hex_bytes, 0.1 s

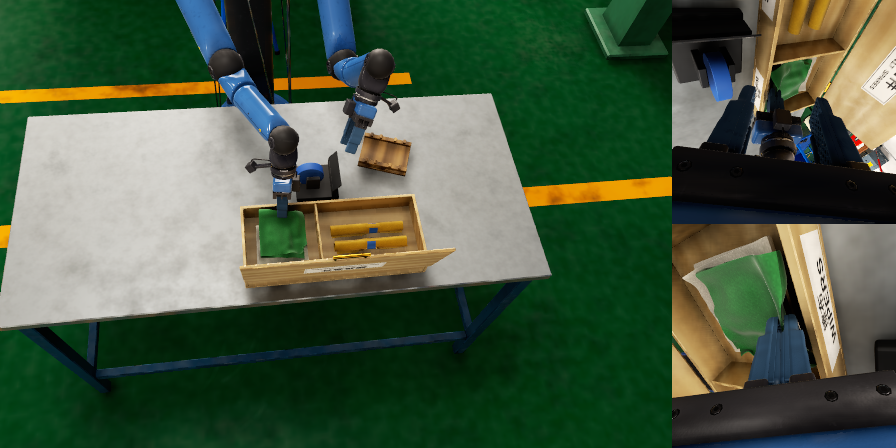R -44 1386 789, 0 90 -43, 1 43 90, 4. L 128 1233 918, -28 78 -56, 14 -55 -82, 53. Base. Camera 2312, 7 88 48, 100 -8 0

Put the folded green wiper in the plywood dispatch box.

8048038007F57FA802FFF800800800800800800701800800800
